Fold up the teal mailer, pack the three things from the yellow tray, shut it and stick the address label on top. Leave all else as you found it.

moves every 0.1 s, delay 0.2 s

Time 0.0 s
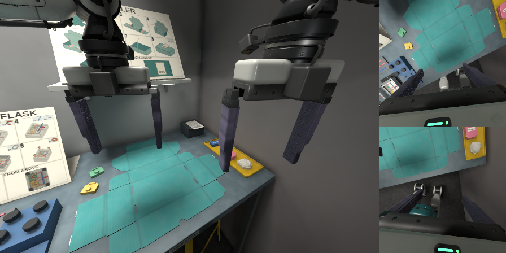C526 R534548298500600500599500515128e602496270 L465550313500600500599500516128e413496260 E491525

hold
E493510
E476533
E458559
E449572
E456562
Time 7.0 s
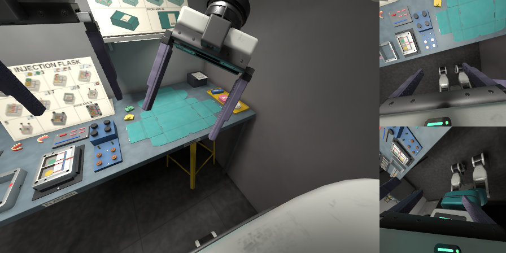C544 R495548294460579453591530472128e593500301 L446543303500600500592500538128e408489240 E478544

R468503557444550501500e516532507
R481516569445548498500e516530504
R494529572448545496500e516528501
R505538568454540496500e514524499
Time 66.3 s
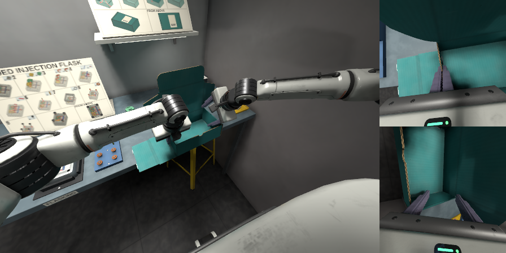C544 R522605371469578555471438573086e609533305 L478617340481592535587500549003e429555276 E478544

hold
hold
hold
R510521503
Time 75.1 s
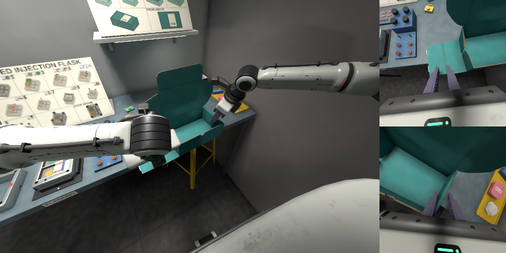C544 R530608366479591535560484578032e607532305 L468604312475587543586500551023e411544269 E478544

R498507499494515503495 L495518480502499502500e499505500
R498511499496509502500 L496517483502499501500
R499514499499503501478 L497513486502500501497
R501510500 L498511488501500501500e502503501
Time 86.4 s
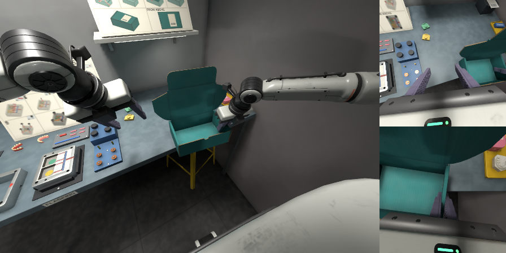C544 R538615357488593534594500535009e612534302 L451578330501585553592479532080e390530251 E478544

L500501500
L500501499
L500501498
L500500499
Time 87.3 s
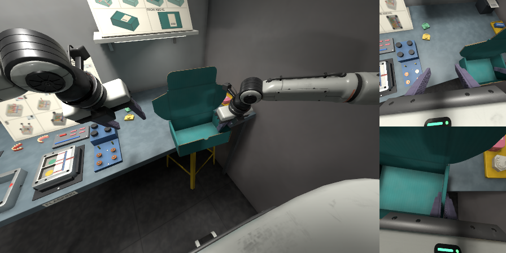C544 R538615357488593534594500535009e612534302 L451577329501585553592479532080e389530251 E478544

B526500512
B541501518
B551501523
R499504500 B557501526
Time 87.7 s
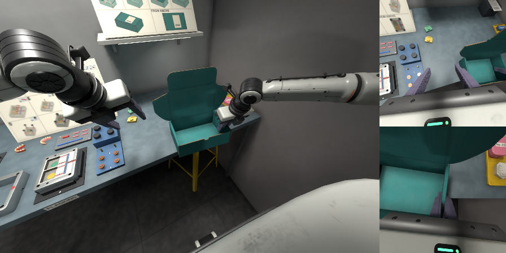C544 R538615357488593534594500534009e613535300 L451577329501585553592479532080e390530250 E478544

B560501527
L499501501 B558502526
B551502524
B541501520
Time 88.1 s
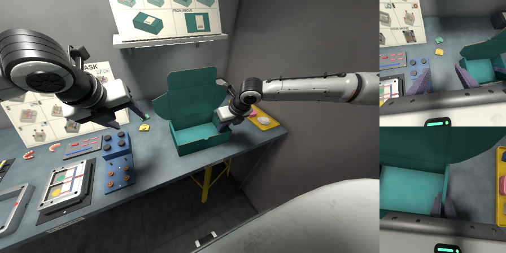C544 R538615357488593534594500534009e614534298 L451578329501585553592479532080e391530249 E478544

B529500514
L502500499 B515500507
hold
L501499499
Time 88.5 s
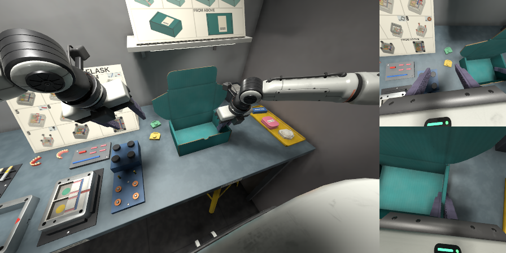C544 R538615357488593534594500534009e613534300 L451578329501585552592479532080e390530250 E478544

hold
hold
hold
R500500500500500500500
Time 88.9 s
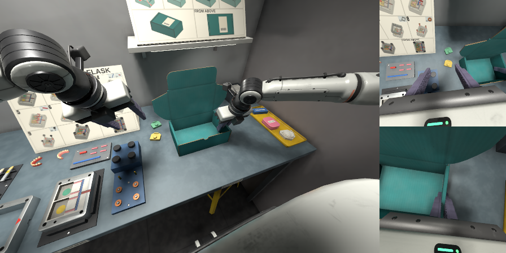C544 R538615357487593534594500534009e612534302 L451578329501585552592479532080e389530251 E478544

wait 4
R500500500500500500519
hold
hold
hold
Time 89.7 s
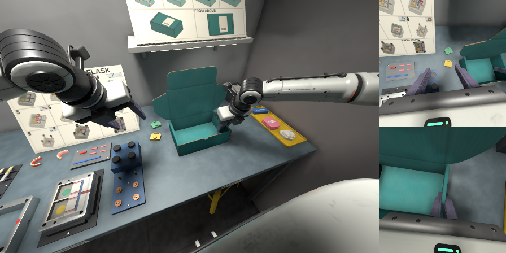C544 R538615357487593534594500534009e612534302 L451578329501585552592479532080e389530251 E478544

hold
hold
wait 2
R500494500
R500479500
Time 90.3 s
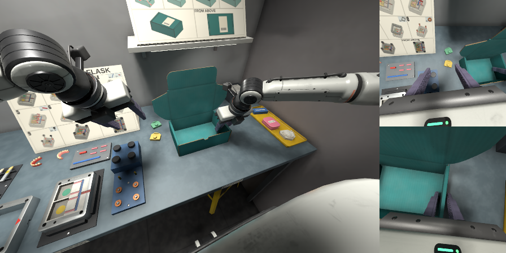C544 R538615357487593534594500534028e612535302 L451578329501585552592479532080e389530251 E478544

R501465501500501500500
R504455501500503500500
R510456502500507499503
R517469505501512499500
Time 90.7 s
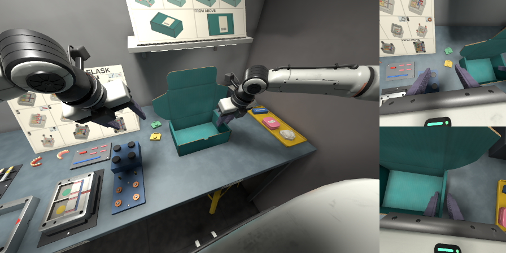C544 R538604357488593535594500533028e613533301 L451578329501585552592479532080e389530251 E478544

R523482507502517499504e503494495
R525489508502519498500
R525492508502519498500
R525495508502518499500
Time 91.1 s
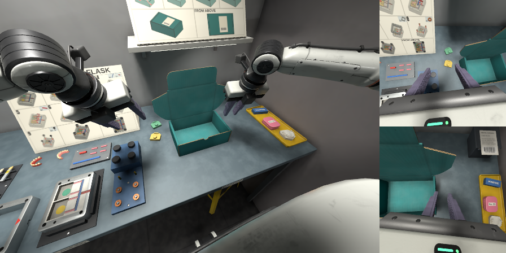C544 R546591359496592538599499514032e615530298 L451578329501585552592479532080e389530251 E478544

R525496509502518499503
R525498510502518499500
R524500511502518498500
R524502510502519498500
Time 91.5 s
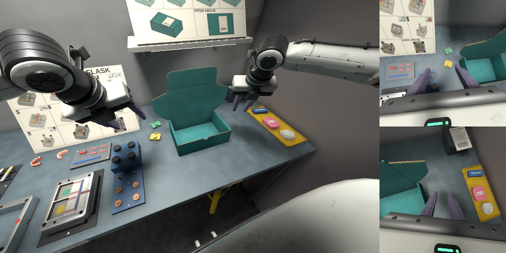C544 R557589363509591540599497486035e615530297 L451578329501585552592479532080e389530251 E478544

R524503511502519498503
R524505511502518499500e496496503
R524506512502518499500e496498504
R523506512502518499500e494499506
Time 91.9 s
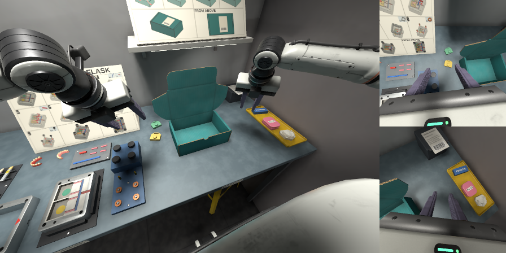C544 R568590368522590538591496458038e614530298 L451578329501585552592479532080e389530251 E478544

R523508512502518498503
R524507513502518498500
R524507512502518499500
R524507512503518499500
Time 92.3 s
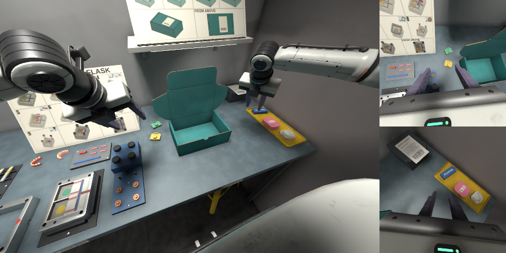C544 R577593372532589534578496438041e612529301 L451578329501585552592479532080e389530251 E478544

R523507512503518499504
R523507513502519499500
R523507513502519499500
R523507512502518498500e485498511
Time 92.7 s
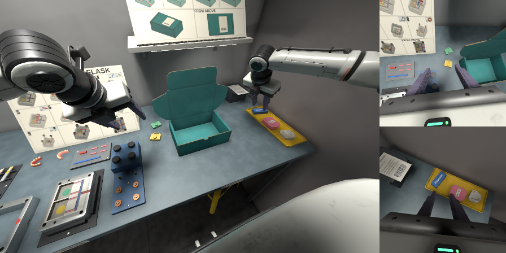C544 R587596378542587526558497418045e608530304 L451578329501585552592479532080e389530251 E478544

R525509512502517498503
R528512515502517499500
R529517515502515499500
R525518513502509499500
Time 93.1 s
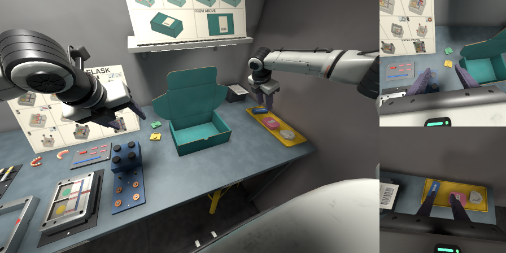C544 R599600384550585514529498404048e602530309 L451578329501585553592479532080e389530251 E478544

R518515508
R509508504501501500500
hold
hold
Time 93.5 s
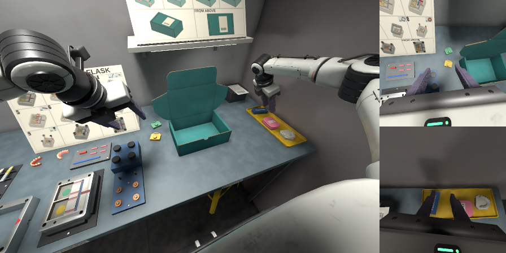C544 R609607389552585509518500402048e597534313 L451578329501585553592479532080e389530251 E478544

hold
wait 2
R500499499
R500499498
hold
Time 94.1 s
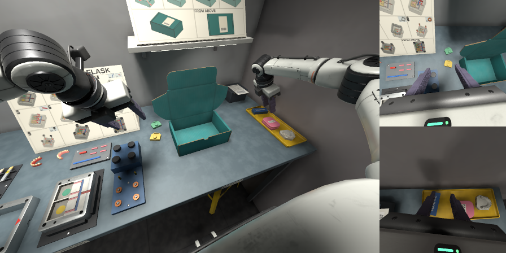C544 R609607389552585509517500401048e597535313 L451578329501585552592479532080e389530251 E478544

hold
R499500502
R497503509500499500500
R495508516500498500500
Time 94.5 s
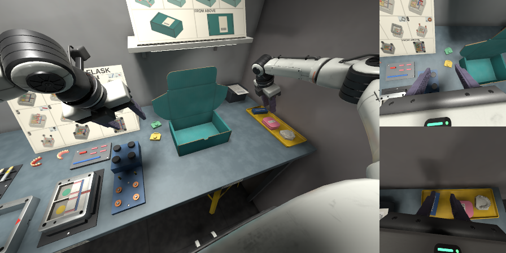C544 R609607388552585509517500401048e598535312 L451578329501585552592479532080e389530251 E478544

R495512516
R496514512500499500500
R498515506
R499515502
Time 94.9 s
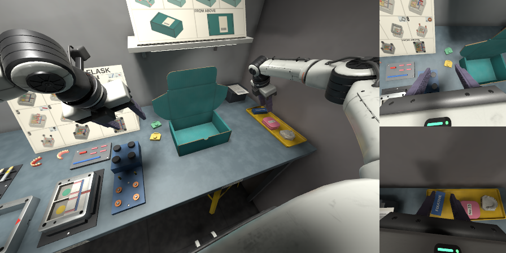C544 R607610394552585510519500402048e592537316 L451578329501585552592479532080e389530251 E478544

R500510501
hold
R500500500
R500500500500500500497
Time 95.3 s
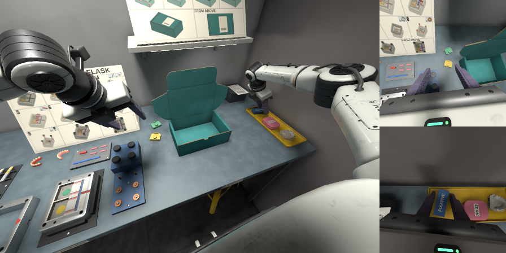C544 R607615395552585510519500402048e589540317 L451578329501585552592479532080e389530251 E478544

hold
R500500500
hold
R500499500500500500497
hold
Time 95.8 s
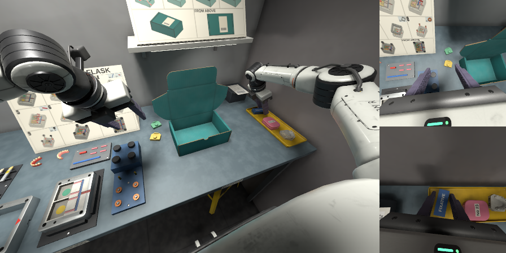C544 R607616395552585510519500402045e589541317 L451578329501585552592479532080e389530251 E478544

R500500500500500500497
hold
R500500500500500500497
hold
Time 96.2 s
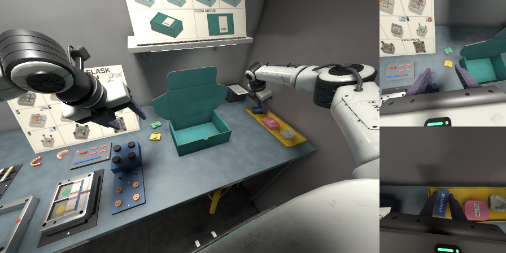C544 R607615395552585510519500402039e589540317 L451578329501585552592479532080e389530251 E478544

R500500500500500500497
hold
R500500500500500500497
hold
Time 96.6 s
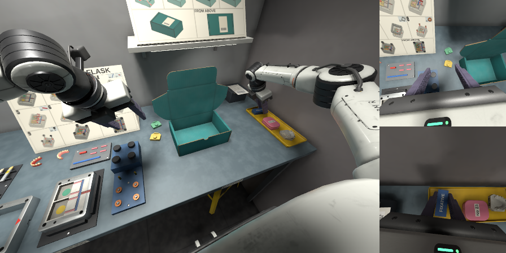C544 R607615395552585510519500402034e589541317 L451578329501585552592479532080e389530251 E478544

R500500500500500500497
R500500500500500500497
hold
R500500500500500500497
hold
R500498499
R500487496
R501476492e512482493
R502473479e526478484
R501475466e536483478
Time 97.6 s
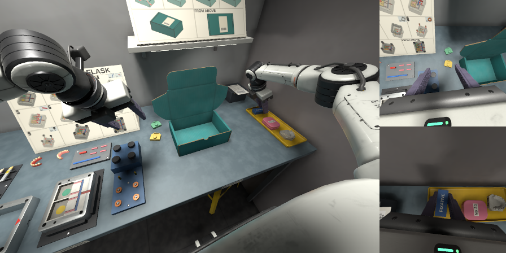C544 R607613395552585510519500402033e590539317 L451578329501585552592479532080e389530251 E478544

R498477460
R490478461499499500500
R477481466
R465485471499499500500
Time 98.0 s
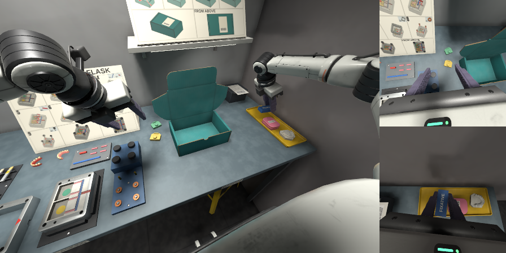C544 R607602382552585511520501402033e604532308 L451578329501585552592479532080e389530251 E478544

R458487475499498500500
R456488477500497500500e491490505
R455488477
R455488477499498500500
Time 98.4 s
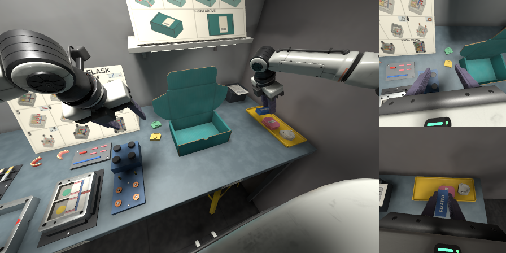C544 R596596370552585512522500402033e608530304 L451578329501585552592479532080e389530251 E478544

R454490478499497500500
R454492480499497500500e478489512
R453494482499498500500e472488514
R451497484499498501500e469489514
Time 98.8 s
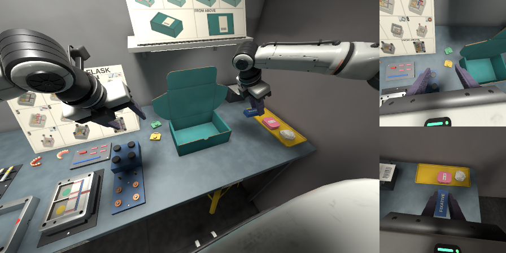C544 R576590360551585514526501404033e602525308 L451578329501585552592479532080e389530251 E478544

R450501487499497501500e463486513
R451503490500497500500e460486512
R452505493500498500500e459493512
R454507494500498501500e460499511
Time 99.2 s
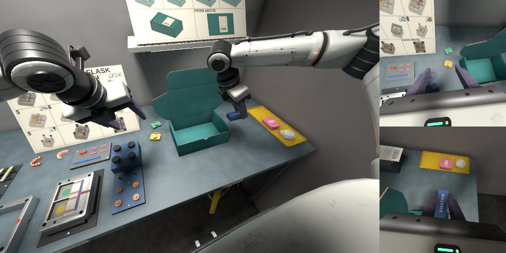C544 R553588352551585516531500405033e588520314 L451578329501585552592479532080e389530251 E478544

R461507495500498501500
R471504496500498501500
R485502498
hold
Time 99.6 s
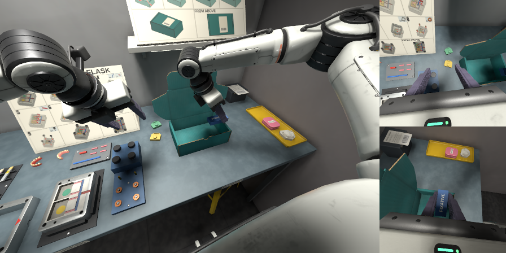C544 R533591349550584518534500406033e570518319 L451578329501585552592479532080e390530251 E478544

hold
hold
R500500500
R500507500
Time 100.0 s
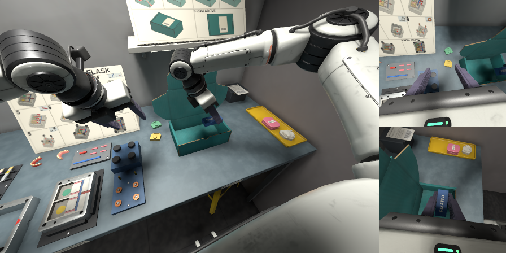C544 R529591349550585518534500406033e567519319 L451578329501585552592479532080e389530251 E478544

R500519500
R500529500
R500533501
R500534500e494514504
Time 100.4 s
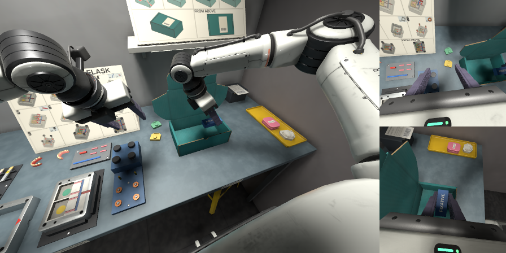C544 R529594349549585519535500406033e567521320 L451578329501585552592479532080e389530251 E478544

R500532500
R500526500
R500519500
R500512500500500500508
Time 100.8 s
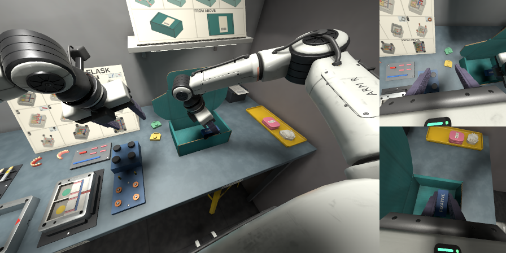C544 R529610349550585518534500406033e565527322 L451578329501585552592479532080e389530251 E478544

R500505500
hold
hold
hold
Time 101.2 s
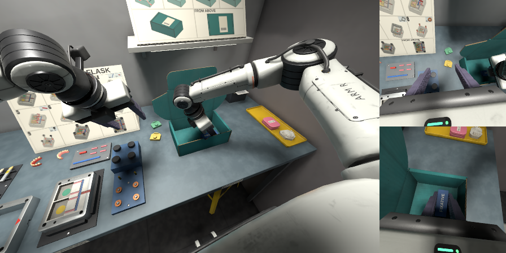C544 R529615349550585518534500406033e564530322 L451578329501585552592479532080e389530251 E478544

hold
hold
hold
hold
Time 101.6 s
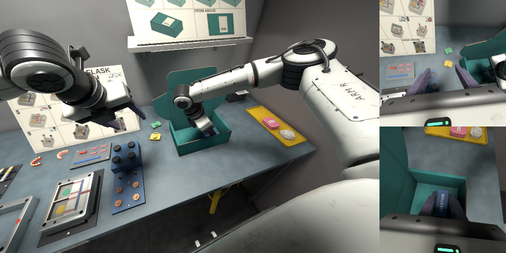C544 R529615349550585518534500406041e564530322 L451578329501585552592479532080e389530251 E478544

hold
R500485500
R500469500
R500458500e506479495
R502456500500500500503e507475493
R512460499499501502500
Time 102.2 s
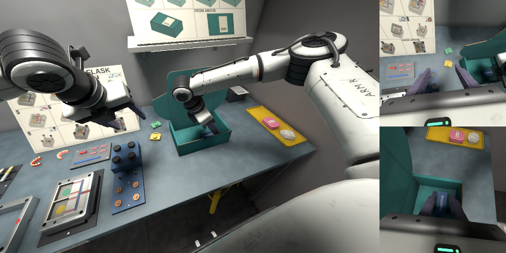C544 R529609349550585519535500406041e565527322 L451578329501585552592479532080e389530251 E478544

R524469499498502503506
R538483500498503505500
R546496500498503506505
R550503500498504507500
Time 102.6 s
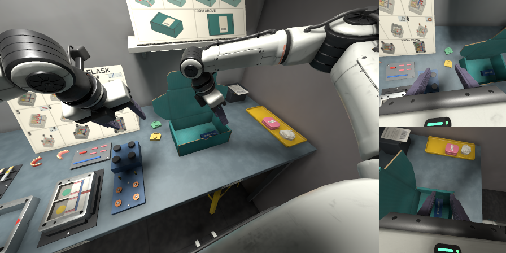C544 R537591349546587517533500406047e574519318 L451578329501585552592479532080e389530251 E478544

R550504500498504507503
R550503499498504507500e549512473
R550502499498503506504
R550502499498503506500
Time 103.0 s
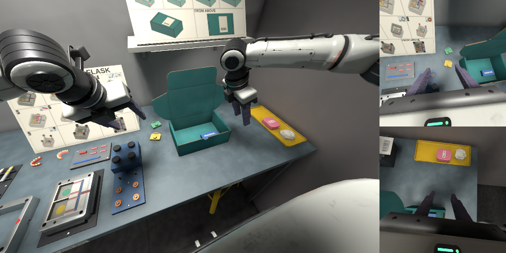C544 R556591349538592512528501404054e598523310 L451578329501585552592479532080e389530251 E478544

R550503500498504506504
R550503500498504507500
R550503499498504507503
R550502500499504506500
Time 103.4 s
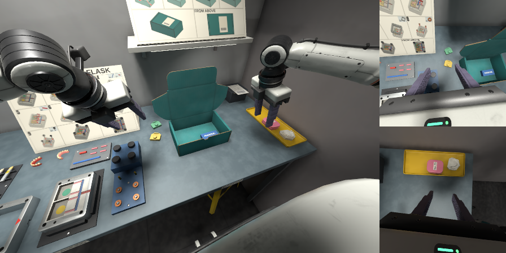C544 R580593348527596507523501403062e616531296 L451578329501585552592479532080e389530251 E478544

R549503500499504506503
R548507500498503505500
R545512500498502504500
R535515499499501503500
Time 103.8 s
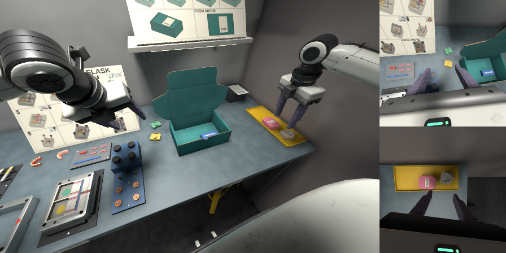C544 R602594348517598504517501401068e627540283 L451578329501585552592479532080e389530251 E478544

R524515499500501501500
R513509500
hold
hold
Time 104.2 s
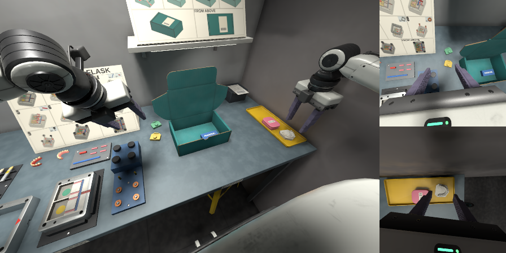C544 R616600348513599502515500401068e630544276 L451578329501585552592479532080e389530251 E478544

R499500500
hold
hold
hold
R499500500
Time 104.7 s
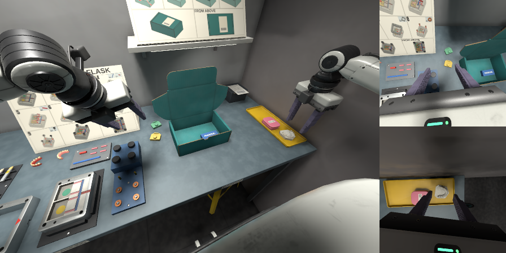C544 R616601348514599502515500401068e630545276 L451578329501585552592479532080e389530251 E478544

hold
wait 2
R501511501
R502523502
R502528502
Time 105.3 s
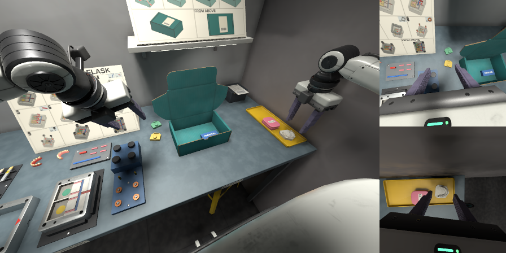C544 R616601348514599502515500401068e630545276 L451578329501585552592479532080e389530251 E478544

R502528501501499500500
R501524500
R500518500
R500510501500500500500
